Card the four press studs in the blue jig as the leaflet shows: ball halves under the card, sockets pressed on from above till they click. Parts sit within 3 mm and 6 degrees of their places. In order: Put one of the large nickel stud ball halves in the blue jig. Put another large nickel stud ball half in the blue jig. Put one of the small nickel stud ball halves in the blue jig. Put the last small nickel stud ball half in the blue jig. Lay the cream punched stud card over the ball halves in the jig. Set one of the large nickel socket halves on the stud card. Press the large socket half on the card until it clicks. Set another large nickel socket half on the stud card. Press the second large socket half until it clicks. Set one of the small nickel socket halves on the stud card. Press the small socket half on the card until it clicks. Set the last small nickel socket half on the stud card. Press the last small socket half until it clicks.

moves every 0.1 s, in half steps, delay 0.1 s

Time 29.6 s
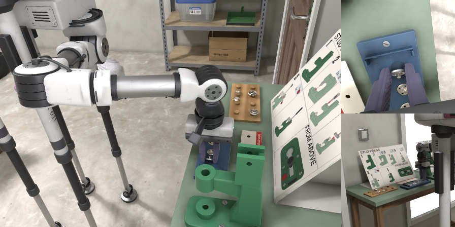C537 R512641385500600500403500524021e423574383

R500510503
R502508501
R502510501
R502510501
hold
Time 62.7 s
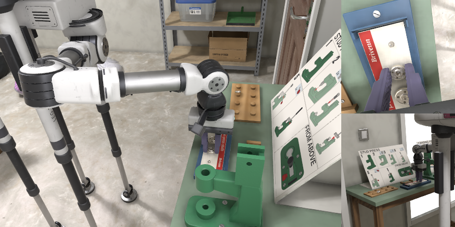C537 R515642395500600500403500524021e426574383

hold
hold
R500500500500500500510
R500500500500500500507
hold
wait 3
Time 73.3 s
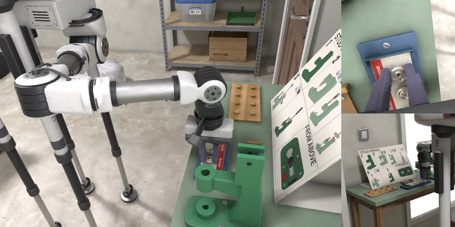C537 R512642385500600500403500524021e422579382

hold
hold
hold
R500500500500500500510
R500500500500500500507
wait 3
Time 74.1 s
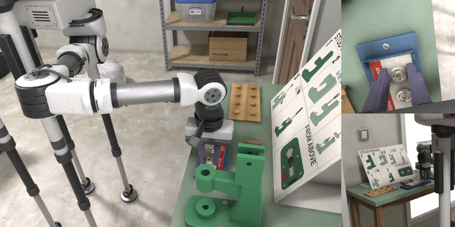C537 R512642385500600500403500524028e422580382

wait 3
R500488500
R500478500500500500472
R500482500
hold
hold
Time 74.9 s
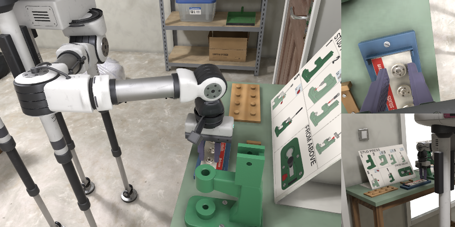C537 R512639385500600500403500524028e422579382

hold
hold
hold
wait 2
R500504500
R500508500
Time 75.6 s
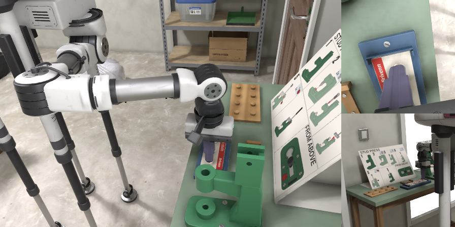C537 R512640385500600500403500524000e422579382

R500512500
R500510500
hold
hold
R500512500
R500520500
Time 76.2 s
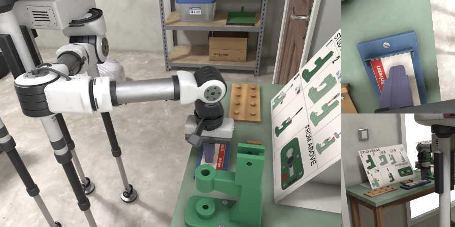C537 R512641385500600500403500524000e422579382

R500528500
R500536500
R500538500
R500540500
hold
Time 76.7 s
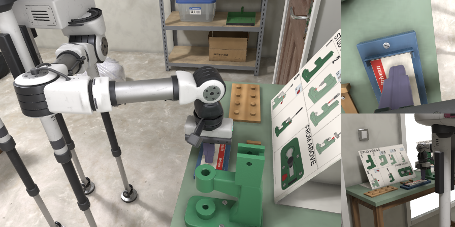C537 R512641385501600499403501524000e422580382

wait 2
R500518500
R500496500500500503540
R500462500502500501540
R500428500500500500540
R500406500500500500540
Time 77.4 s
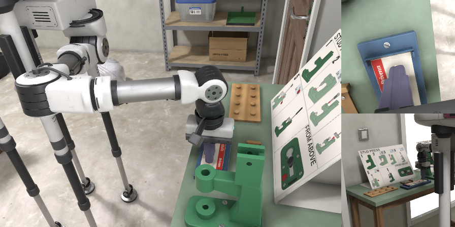C537 R513639385500600500403500524000e422578382

R500406500500500500540
R500414500500500500540
R500426500500500500540
R500444500500500500540
R500462500500500500540
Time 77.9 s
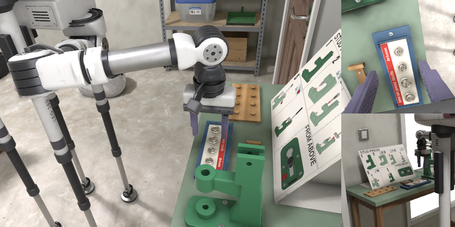C537 R512617385500600500403500524065e423568385

R500482500500500500530
hold
hold
hold
hold
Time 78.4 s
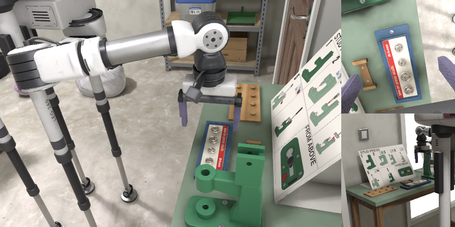C537 R512612385500600500403500524110e423565386

hold
hold
hold
hold
hold
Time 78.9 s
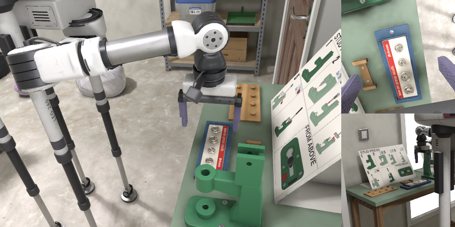C537 R512612385500600500403500524110e423565386

hold
hold
hold
hold
hold
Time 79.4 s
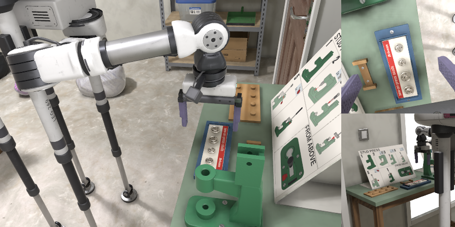C537 R512612385500600500403500524110e423565386

done
